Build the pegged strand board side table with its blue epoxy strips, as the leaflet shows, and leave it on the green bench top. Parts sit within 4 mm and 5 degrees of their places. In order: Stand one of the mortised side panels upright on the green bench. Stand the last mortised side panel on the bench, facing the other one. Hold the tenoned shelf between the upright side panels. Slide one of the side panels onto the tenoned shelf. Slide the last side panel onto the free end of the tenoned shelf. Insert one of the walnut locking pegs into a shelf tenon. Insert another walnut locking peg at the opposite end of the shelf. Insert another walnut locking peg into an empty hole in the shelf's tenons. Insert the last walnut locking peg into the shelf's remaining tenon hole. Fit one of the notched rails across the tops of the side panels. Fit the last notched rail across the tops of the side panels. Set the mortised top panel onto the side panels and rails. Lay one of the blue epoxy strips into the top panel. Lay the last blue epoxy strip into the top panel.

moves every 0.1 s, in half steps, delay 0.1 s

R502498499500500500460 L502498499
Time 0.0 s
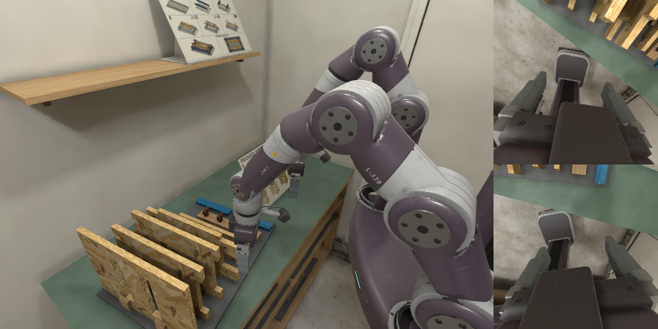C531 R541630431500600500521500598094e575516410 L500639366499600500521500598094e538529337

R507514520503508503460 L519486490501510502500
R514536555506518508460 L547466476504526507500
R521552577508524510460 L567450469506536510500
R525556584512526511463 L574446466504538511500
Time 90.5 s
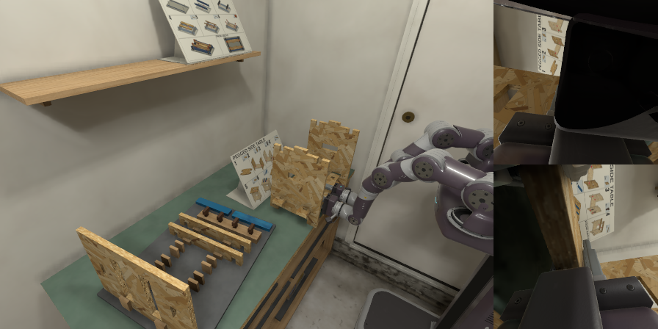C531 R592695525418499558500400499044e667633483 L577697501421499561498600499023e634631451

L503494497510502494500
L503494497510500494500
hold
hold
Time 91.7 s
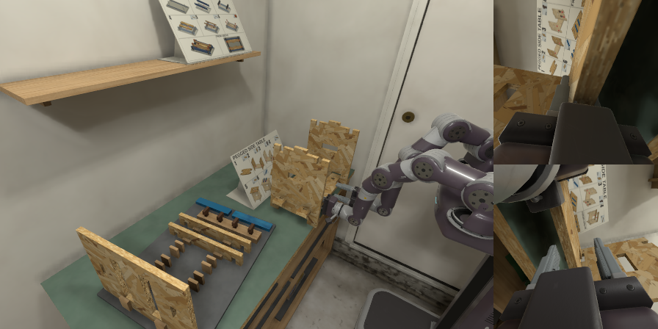C531 R614692513420501560503400506059e670625475 L577697501421499561499600501023e634631450

R547446536473520510500
R537452534471522511500
R523462524471522511500
R513470515471520510500
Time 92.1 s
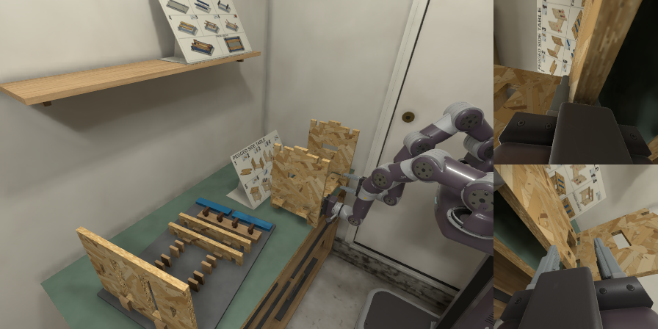C531 R623681520430510571513405527059e671607477 L577697501421499561499600501023e634631450

R504478509471520510500
R501480506471520510500
R499482506471522510500
R497482503469522509500
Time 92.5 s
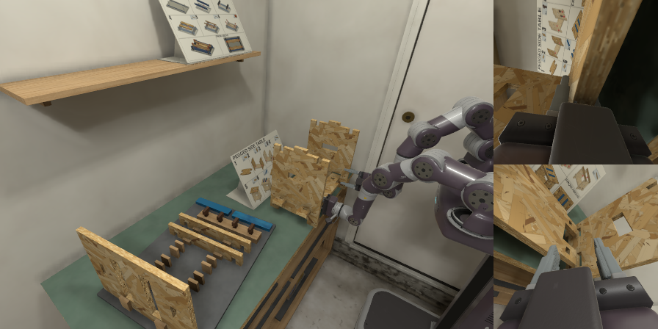C531 R623677522439522577525414544059e671597475 L577697501421499561500600501023e634631450

R495482503469520511500
R497482503471520511500
R497482503471520510500
R497482503471520510500
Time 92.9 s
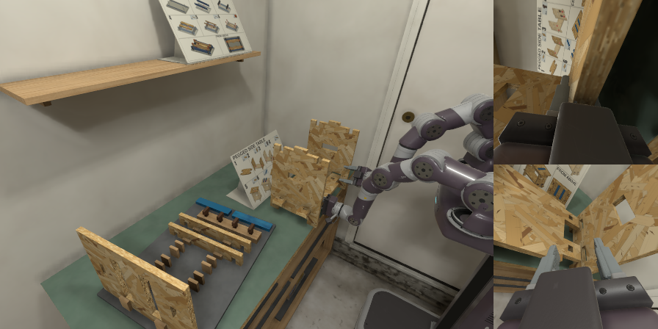C531 R622674523449535578539428558059e672588474 L577697501421499561500600501023e634631451

R497482503471518510500
R495480503471518510500
R498482501471520510500
R496482501471520510500
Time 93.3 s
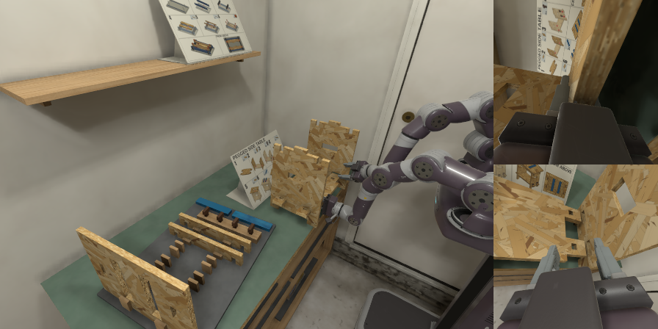C531 R621670524456549576552445565059e674579475 L577697501421499561500600501023e634631451

R498482501469520509500
R498482501471520510500
R496482501471520510500
R496484499471518510500
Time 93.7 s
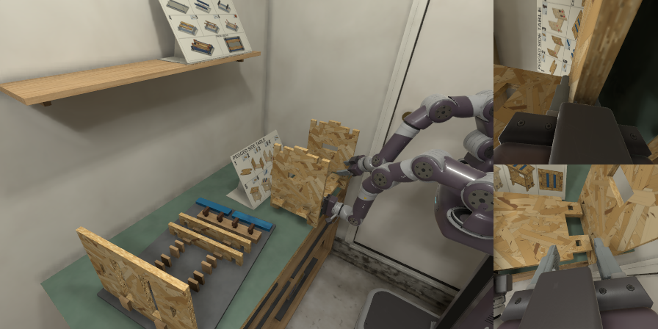C531 R620667524463562569565464567059e675572477 L577697501421499561500600501023e634631451

R496482499471518510500
R496482499471520510500
R496480499469520509500
R496480499469520509500
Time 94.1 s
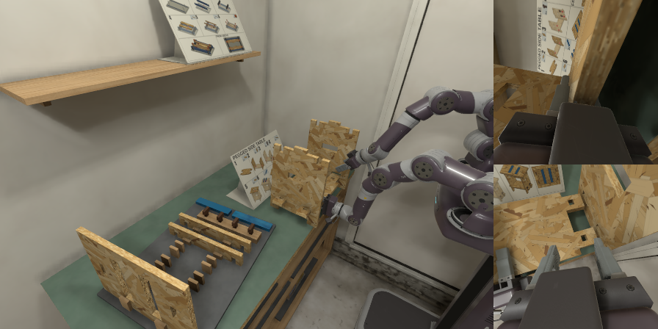C531 R619664524467572561575481563059e677567479 L577697501421499561500600501023e634631451

R494482499471520510500
R497484497473518510500
R499488498482510506500
hold
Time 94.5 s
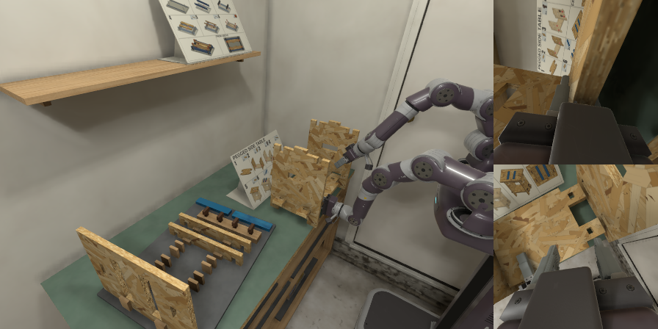C531 R617660524469582548584500555059e677560482 L577697501421499561500600501023e634631451

hold
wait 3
R501498496
R501500496
hold
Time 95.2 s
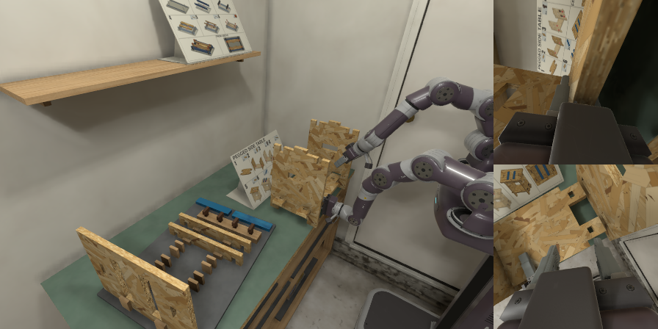C531 R617661524469582548584500555059e677560483 L577697501421499561500600501023e634631451

hold
hold
R524514504506488508500
R546532507511474513500
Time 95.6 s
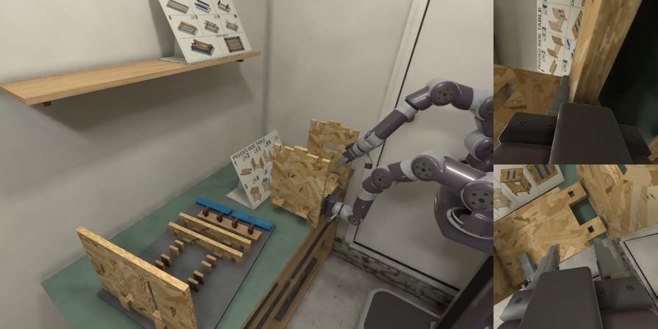C531 R618662525466581548582500557059e679561483 L577697501421499561500600501023e634631451

R556540505513468515500
R554538507513468513500
R552540506514472512500e561552502
R547536503510476509500e521524515
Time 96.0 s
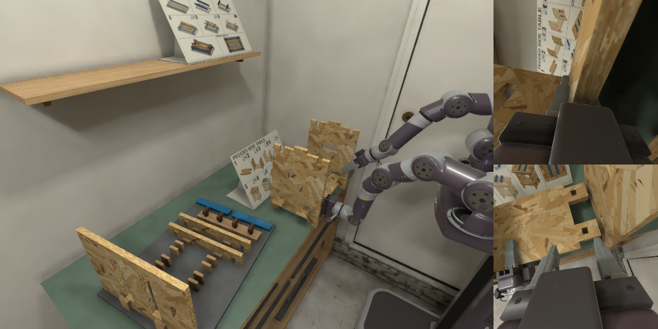C531 R629670527448571547567501574059e696573482 L577697501421499561500600501023e634631450

R541534500508476510500e506514526
R545536501511472513500e503520538
R548536499511470513500e501528548
R532524495506480510500e502520533
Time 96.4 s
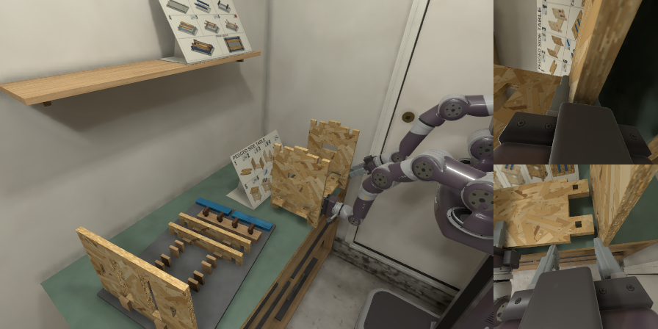C531 R638678528434563540552500586059e697577489 L577697501421499561500600501023e634631451

Re501510515
R501500496502498500500
hold
hold
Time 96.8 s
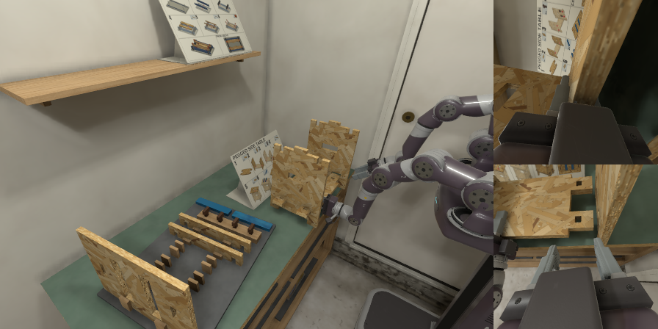C531 R640679528431562538548500588059e697579491 L577697501421499561500600501023e634631451

hold
hold
R500496498
hold
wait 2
